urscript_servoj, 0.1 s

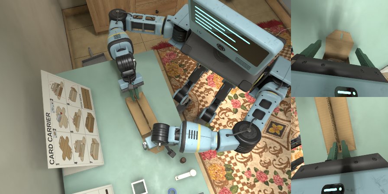R joints 124 67 -76 121 -81 74 -9, 490 -234 80, 20 40 -89, 90 -44 0, 14. L joints 137 4 -101 65 107 -83 123, 594 -15 39, -2 -5 -100, 89 -45 0, 110. Torso joints 254. Base. Camera 787 69 1016, -32 -26 -91, -63 78 0
servoj([2.1580, 1.1613, -1.3329, 2.1064, -1.4095, 1.2917, -0.1630]) # right
rq_move(222) # right
servoj([2.3887, 0.0694, -1.7664, 1.1421, 1.8598, -1.4524, 2.1468]) # left
rq_move(0) # left
set_torso([0.254])
set_base([0.000, 0.000, 0.0000])

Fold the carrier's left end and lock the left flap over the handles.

servoj([2.1551, 1.1604, -1.3354, 2.1059, -1.4115, 1.2896, -0.1638]) # right
servoj([2.3681, 0.0629, -1.7735, 1.1428, 1.8450, -1.4340, 2.1620]) # left
set_base([0.000, 0.000, 0.0001])
